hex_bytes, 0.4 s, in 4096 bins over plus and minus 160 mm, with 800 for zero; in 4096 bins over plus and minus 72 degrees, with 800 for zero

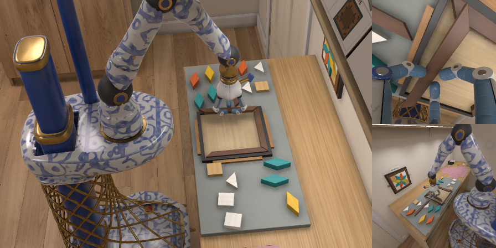R 62 1371 1408, -1 100 -1, 1 -1 -100, 22, tips 0 -23 133, 14 10 131, -14 10 131. Base. Camera 2230, -5 71 70, 100 7 0

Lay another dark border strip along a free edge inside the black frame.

82876F83E7FE8027B4F33800800800800800800800800800800800800
